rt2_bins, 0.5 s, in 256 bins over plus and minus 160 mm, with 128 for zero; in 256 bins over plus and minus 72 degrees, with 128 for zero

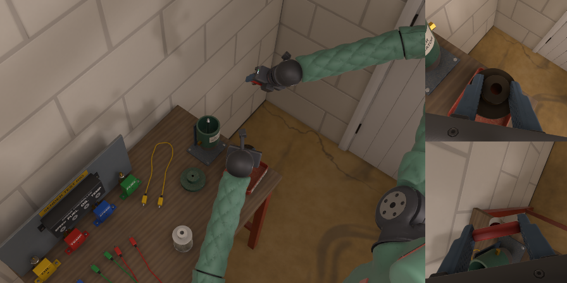R 576 -738 285, 53 -31 -79, -85 -21 -48, 55. L 541 -513 187, 2 -70 -72, -100 -3 0, 33. Camera 424 311 1584, 15 -50 -85, -95 -30 1

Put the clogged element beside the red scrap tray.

0 128 128 128 128 128 128 150 127 128 107 128 128 128 254
